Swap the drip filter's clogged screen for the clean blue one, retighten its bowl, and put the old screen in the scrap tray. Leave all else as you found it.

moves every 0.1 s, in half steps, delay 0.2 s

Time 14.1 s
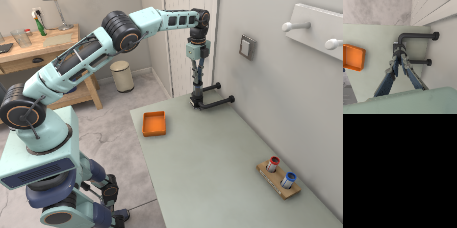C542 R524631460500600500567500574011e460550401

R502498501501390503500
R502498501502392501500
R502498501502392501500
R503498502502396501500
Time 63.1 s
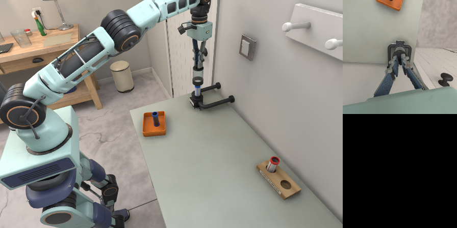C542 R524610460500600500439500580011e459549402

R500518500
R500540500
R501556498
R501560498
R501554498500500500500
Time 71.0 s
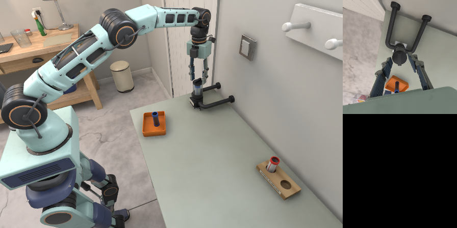C542 R524630460500600500590500456054e457548405

R500500500500388500500
R497500501500390500500
R500500500500392500500e511508485
R500500500500390500500
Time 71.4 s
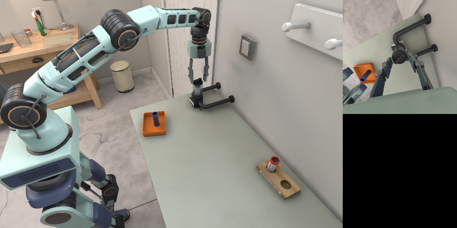C542 R524630460500600500593500537054e458549403

R500500500502390501500
R500500500502390501500
R500500500500388500500
R500500500500390500500
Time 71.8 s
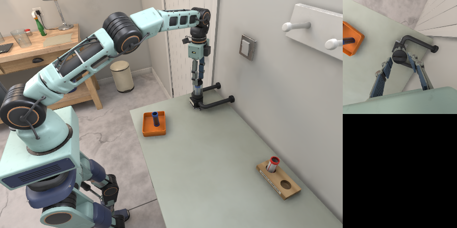C542 R524630460500600500536500593054e460551400

R500500500500390500500
R502500501500398500500
R499500502500436500500
hold
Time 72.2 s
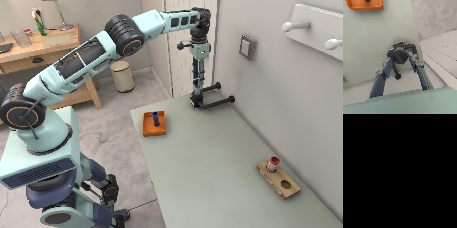C542 R524630460500600500455500589054e462552399

hold
hold
R500500500500500500460
R500500500500508500460
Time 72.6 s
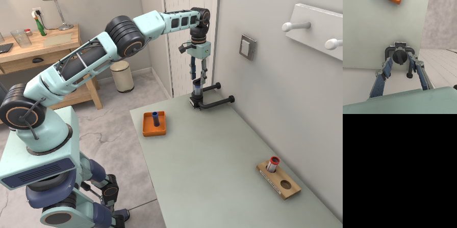C542 R524630460500600500439500580054e462552398

R500500500500548500460
R500500500500590500460
R500500500500608500466
R501500498500610500500
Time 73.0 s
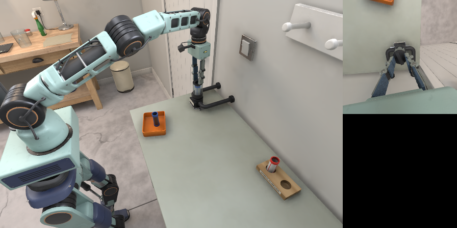C542 R524630460500600500470500596021e461552399

R503500499500612500500
R502500501498612499500
R502500501498610499500e497498505
R502500501498610499500
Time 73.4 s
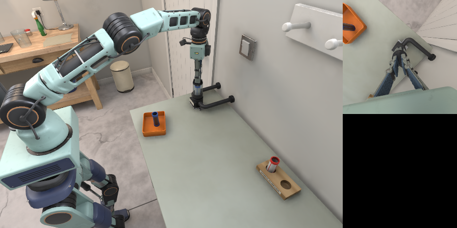C542 R524630460500600500551500586011e459550401

R503500499498610499500
R503500499498610499500
R502500501498612499500
R502500501498610499500
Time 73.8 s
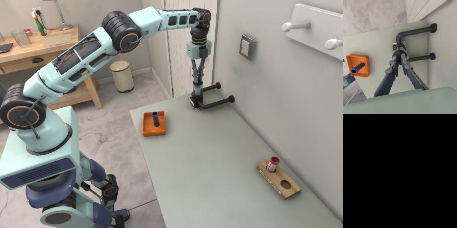C542 R524630460499600501598500520011e459549402

R503500499498612499500
R503500499497612498500
R503500499496612500500
R504500500497610501500
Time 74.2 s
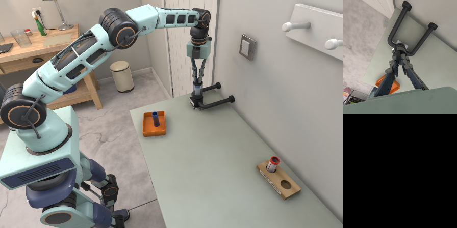C542 R524630460500600501580500440011e456547404

R503500499498610499500
R503500499498612499500
R503500499498612499500
R504500498498610499500
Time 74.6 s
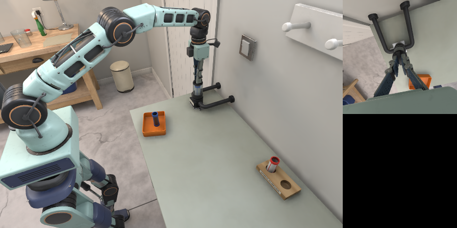C542 R524630460500600500510500401011e454547407

R504500498498612499500
R504500498498612499500
R504500498498612499500
R504500498498610499500
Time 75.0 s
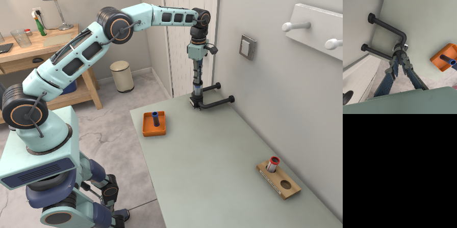C542 R524631460500600501433500426011e453547410

R504500498498612499500
R504500498497612501500
R504500498497612501500e498508508
R504500498497610498500
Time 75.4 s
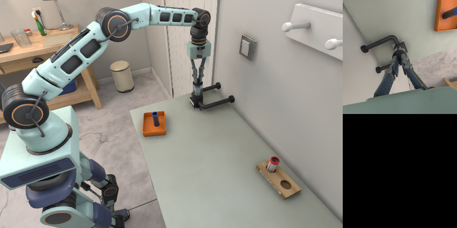C542 R524631460499600501400499500011e451547413

R504500498497612498500
R504498498497606498500
R504498498497566501500
hold
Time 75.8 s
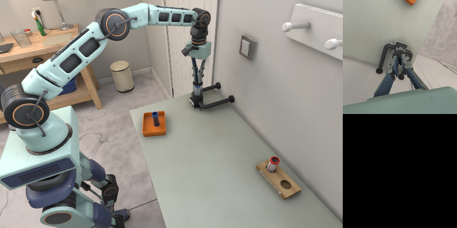C542 R524631460500600501432499573011e449547415

R504498498498504499500
hold
hold
R504498498498494499540
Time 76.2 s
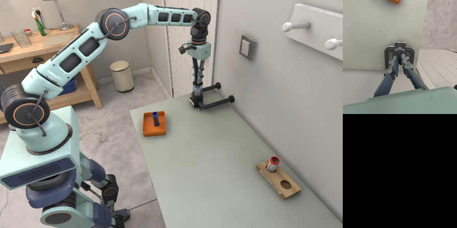C542 R524631460500600501440499580011e449547415

R504498498498484499540
R502500497500448500540
R498502499499410502534
R500500500500392500500
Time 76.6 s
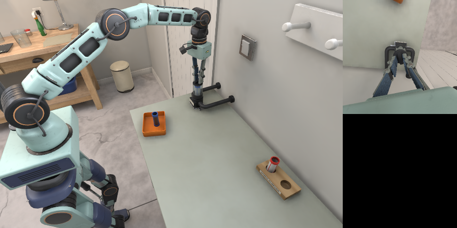C542 R524631460500600500426500568033e450547415

R499502502500390500500
R500500500500390500500
R500500500502390501500
R500500500502390501500
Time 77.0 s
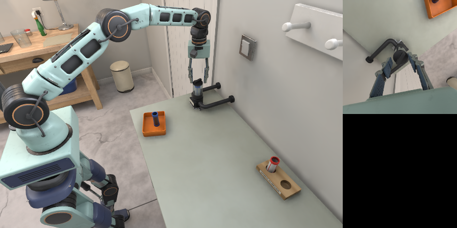C542 R524631460500600500400500492054e451547413

R499500497500392500500
R498500499500390500500
R500500500499390502500
R500500500499388502500
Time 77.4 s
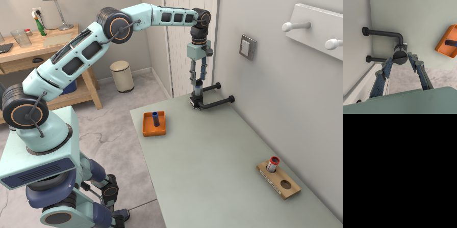C542 R524631460500600500438500421054e453547410

R499502502502390501500
R500500500502390501500
R500500500500390500500
R499500502500390500500
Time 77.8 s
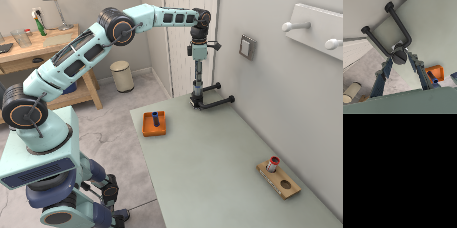C542 R524631460500600500517500401054e455547408

R500500500502390501500
R500500500502390501500
R500500500500390500500
R499500502500388500500e513508487
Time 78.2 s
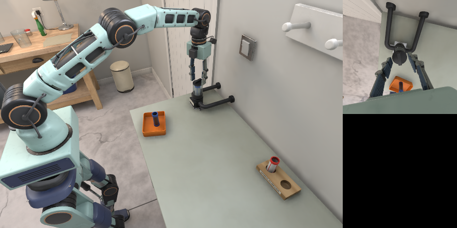C542 R524631460500600500584500446054e456548405

R500500500500390500500
R501500498500392500500
R500500500500388500500
R500500500499390502500
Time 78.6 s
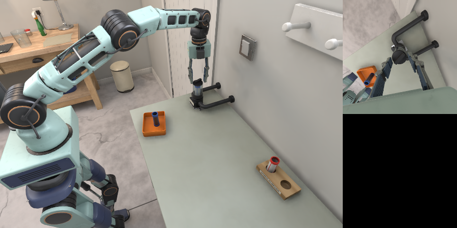C542 R524631460500600500596500527054e458549402

R500500500499390502500
R500500500502390501500
R500500500502388501500
R500500500502388501500
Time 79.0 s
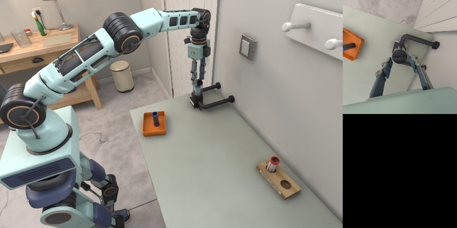C542 R524631460500600500545500589054e460551401

R499500502500390500500
R500500500500390500500
R500500500502396501500
R502500501502434501500
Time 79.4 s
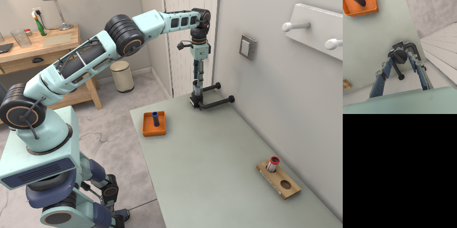C542 R524631460500600500465500594054e461552399

R500500500
hold
hold
R500500500500500500460
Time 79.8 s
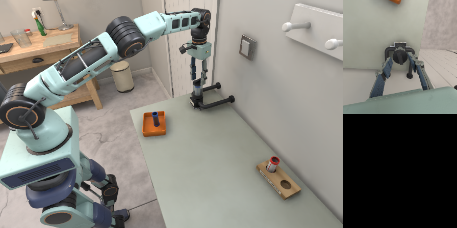C542 R524631460500600500439500579054e462553398

R500500500500508500460
R500500500500546500460
R500500500498586499460
R500500500498604499471e495496504
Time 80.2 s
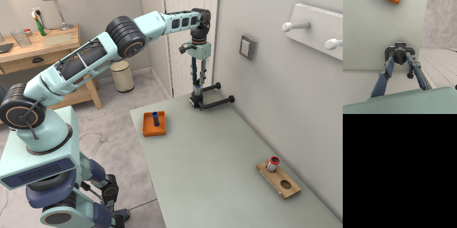C542 R524631460499600500451500587029e462552399

R503500499498606499500
R503500499501606498500
R503500499499608497500
R503500499498608499500
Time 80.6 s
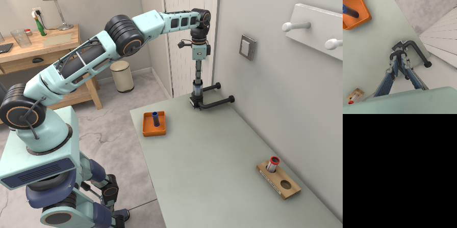C542 R524631460500600500528500596011e461551400

R503500499498608499500
R503500499498608499500
R503500499498608499500
R503500499498608499500
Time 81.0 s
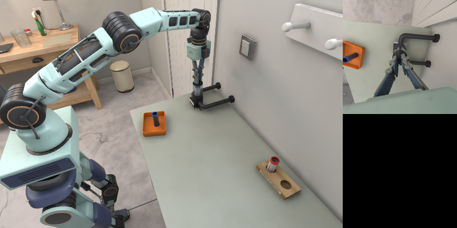C542 R524631460499600501588500547011e459550402

R503500499498606499500
R503500499498606499500
R503500499497608501500
R503500499497608501500
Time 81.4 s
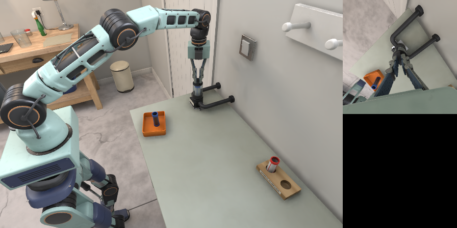C542 R524631460500600501595500469011e457548404

R503500499496606500500
R503500499496606500500e496506511
R503500499498608499500
R503500499500606500500
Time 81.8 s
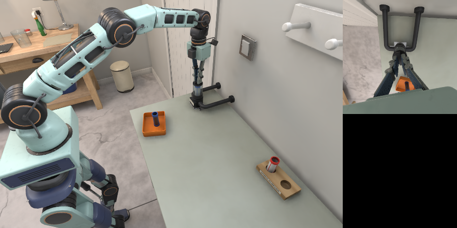C542 R524631460500600500543500409011e455548406

R503500499498608499500
R504500498498608499500
R504500498498608499500
R504500498498608499500
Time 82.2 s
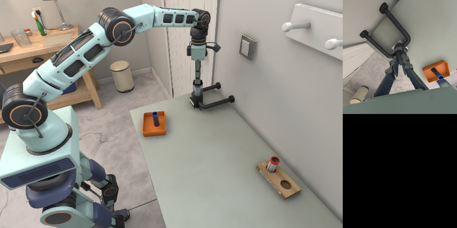C542 R524631460500600500465500406011e454547409

R504500498498608499500
R504500498498606499500
R504498498498606499500
R504498498498608499500
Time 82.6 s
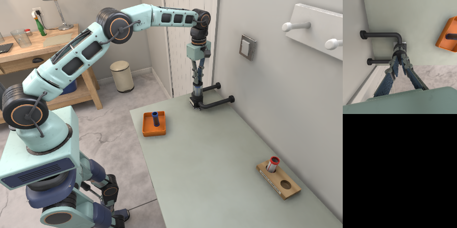C542 R524631460500600501408500460011e452547411

R504498498498606499500
R504498498497608501500
R504498498497602501500
R504498498497574498500
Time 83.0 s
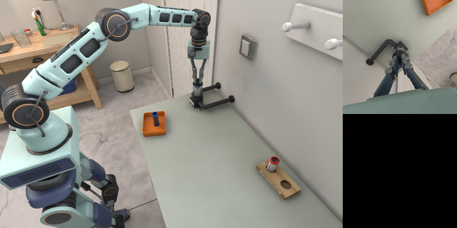C542 R524632460499600501408499539011e450547414

R504498498497546498500
R504498498498532499500
R504498498498530499500
R502500497497530501500e494510515
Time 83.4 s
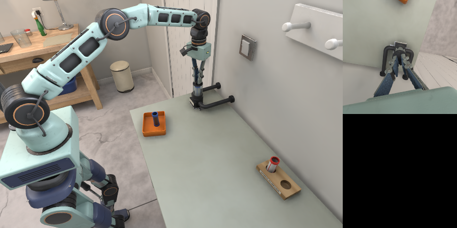C542 R524632460500600501432499573011e449547415

R503500495497530501500e482520534
R503500495497530501500e472532551
R504498498498524499500e475532546
hold
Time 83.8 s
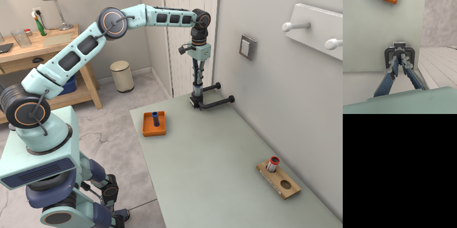C542 R524632460499600501448498585013e446551422

R504498498497508498500
hold
hold
R504498498500496500540
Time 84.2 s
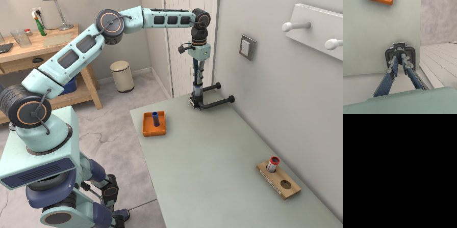C542 R524632460499600500452500588014e444553425

R504496498500490500540
R504482498498494499540
R499466497501498498540
R489446491503498495540
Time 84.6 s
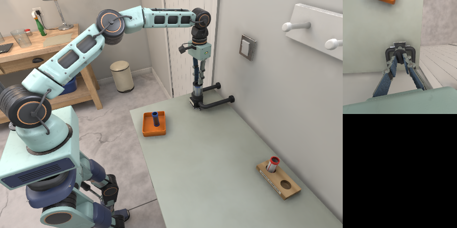C542 R524630460500600500447500585035e445552424

R475438483506496490534
R460450477509492484500
R453470470511490481500
R450480463510488478500e403404480
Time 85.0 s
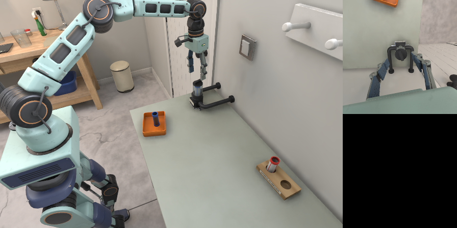C542 R519619457507600505445500583083e433536423

R444482460511488477500e406410466
R450486466509490480500
R464490474507494488500
R481496484503496495500
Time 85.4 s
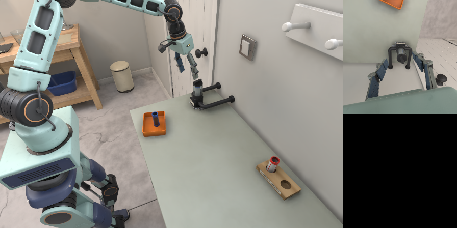C542 R508614449523596516438502578083e413516416

hold
hold
R500502500
hold
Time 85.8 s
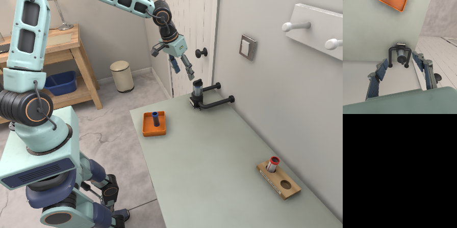C542 R506614448525595518436503577083e410513413

hold
hold
hold
hold
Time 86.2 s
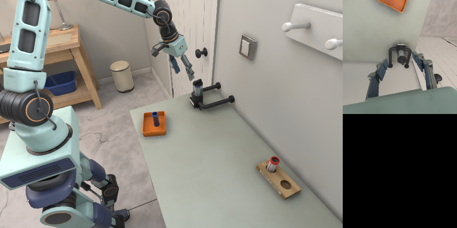C542 R506614447525595517436503577083e410513413

hold
hold
hold
hold
